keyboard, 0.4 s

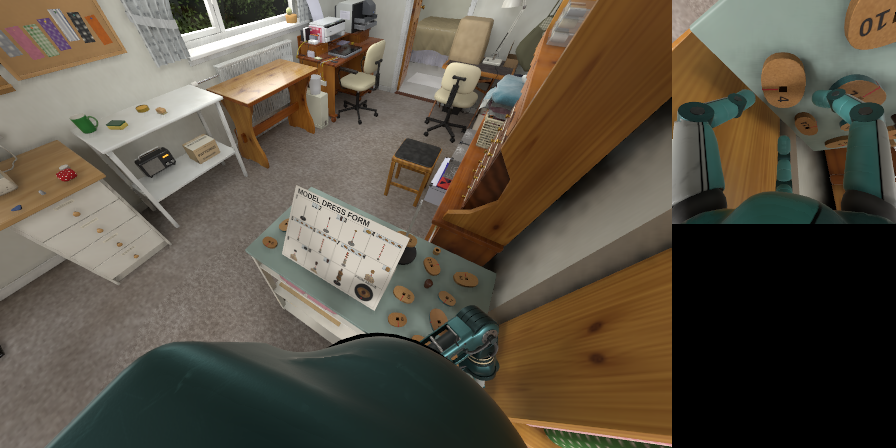R 392 755 106, 34 92 20, -5 -20 98, 75, tips 0 -46 152, 39 23 152, -39 23 152. Base. Head 32 52. Camera 1582, 0 79 61, 100 0 0

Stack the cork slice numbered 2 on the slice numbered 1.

> d2 r21 w26 i14 e16 l8 z4 middle -1 0 0
